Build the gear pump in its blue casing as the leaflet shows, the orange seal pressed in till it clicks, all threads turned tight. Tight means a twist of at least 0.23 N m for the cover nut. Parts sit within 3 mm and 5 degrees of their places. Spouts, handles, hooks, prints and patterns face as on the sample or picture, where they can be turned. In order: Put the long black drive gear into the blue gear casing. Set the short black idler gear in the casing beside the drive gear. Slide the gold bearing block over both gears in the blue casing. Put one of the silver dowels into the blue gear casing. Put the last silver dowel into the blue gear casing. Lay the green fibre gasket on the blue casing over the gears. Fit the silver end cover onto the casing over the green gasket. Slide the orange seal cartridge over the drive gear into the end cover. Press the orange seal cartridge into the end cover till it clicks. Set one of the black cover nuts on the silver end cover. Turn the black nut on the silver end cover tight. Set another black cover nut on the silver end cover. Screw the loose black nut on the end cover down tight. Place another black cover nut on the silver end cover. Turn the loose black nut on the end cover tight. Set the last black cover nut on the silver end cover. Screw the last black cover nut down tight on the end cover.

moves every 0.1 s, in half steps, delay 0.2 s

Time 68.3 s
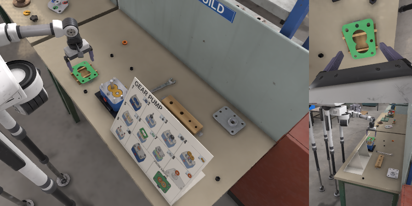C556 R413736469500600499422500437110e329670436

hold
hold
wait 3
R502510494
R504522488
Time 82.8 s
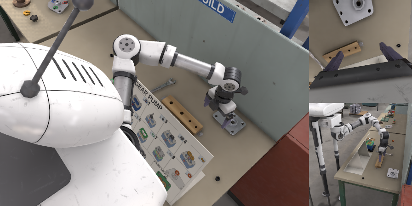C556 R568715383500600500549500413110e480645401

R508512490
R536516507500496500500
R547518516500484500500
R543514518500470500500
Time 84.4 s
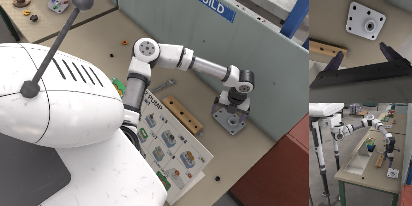C556 R583723388500600500594500465110e496647399

R523514513500462500500
R523514513500462500500
R521514513500460500500
R519516513500460500500
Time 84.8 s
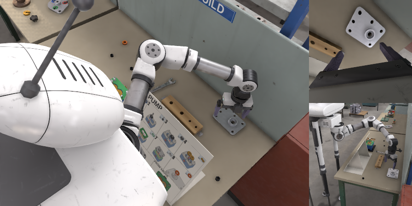C556 R588726391500600500600500495110e500648398

R519518513502462500500
R519520513502462500500
R518522509500462500500
R516524509500460500500
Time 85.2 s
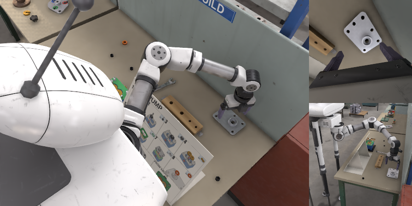C556 R592729394500600500597500523110e505649397

R514526509500462500500
R512526508500464500500
R506528506500474500500
R504526502500484500500
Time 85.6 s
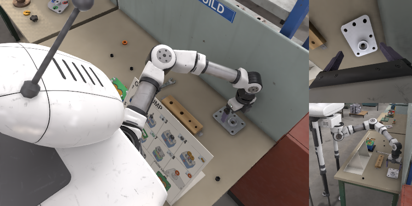C556 R596734395500600500587500549110e509652397

R502518500
R500506500500498500500
R500500500
hold
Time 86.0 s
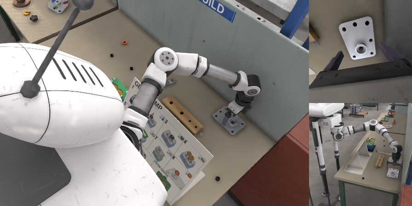C556 R597739396500600500580500560110e511654396

hold
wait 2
R496510506
R492522510
R492538510
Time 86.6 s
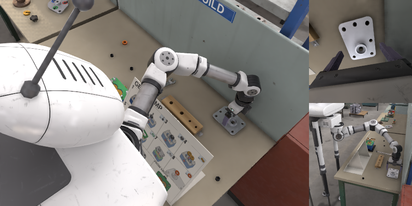C556 R597739396500600500580500560110e511654396

R494544506
R498538504
R498526502e500522504
R500512500
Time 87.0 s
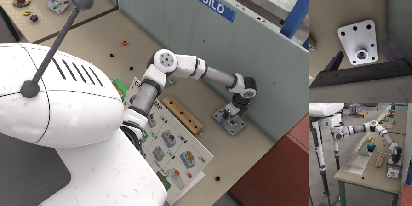C556 R595745398500600500580500560110e510657397

R500506500
hold
hold
R500500500500500500481
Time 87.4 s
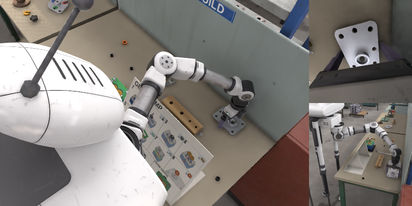C556 R595749398500600500580500560110e510660398

hold
hold
hold
hold
hold
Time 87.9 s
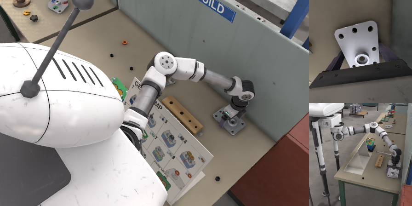C556 R595749398500600500580500560100e510660398

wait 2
R500486500
R498472500
R492446498500502500500
R484426497500508500500
R472420495500520498500
R462428494500532500500
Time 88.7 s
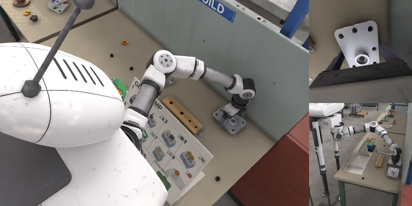C556 R595746398500600500580500560100e509657398

R454440494500538500500
R452448494500538500500
R446454496500538500500
R444456496500538500500
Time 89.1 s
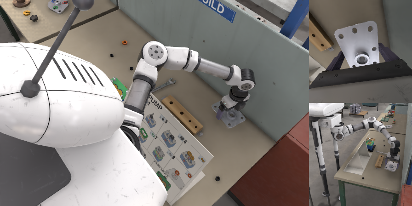C556 R588730397500600500590500543100e500649399

R442460500500538500500
R440464502500538500500e436500507
R438468505498538500500e431518511
R438470507498538500500e432514507
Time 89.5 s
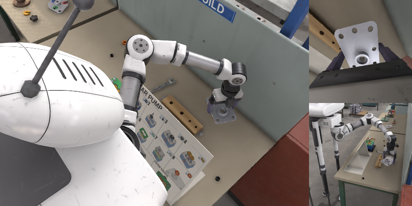C556 R576721396500600500598500517100e488643399

R437472513500538500500
R439472516500538500500
R439474522500538500500
R441476528500538500500
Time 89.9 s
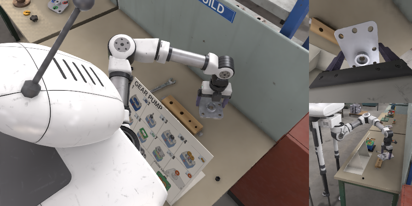C556 R564716398500600500600500490100e474645401

R445478534500538500500
R448480540500538500500
R454482548500536500500
R462484554500536500500
